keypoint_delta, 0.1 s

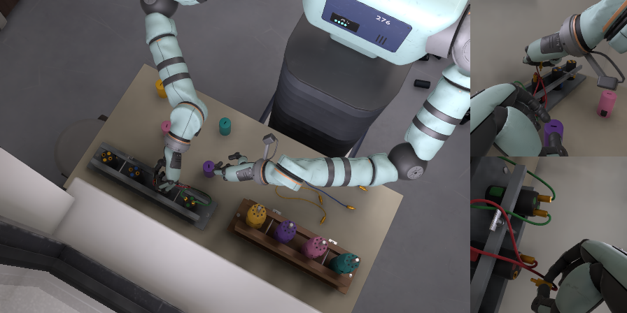R -180 1197 286, -73 63 -26, 27 -8 -96, 0, tips 16 30 90, 16 47 91, 6 37 56. L -2 1203 348, -37 71 60, 85 0 52, 8, tips 15 -25 90, 15 -54 91, 5 -36 62. Base. Camera 1312, 2 96 28, 100 -2 0

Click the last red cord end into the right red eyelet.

R503508498495497503495498503t500503499i500498499m500500500 L500500500503500502496500498t500500500i500500500m500500500 B500500500
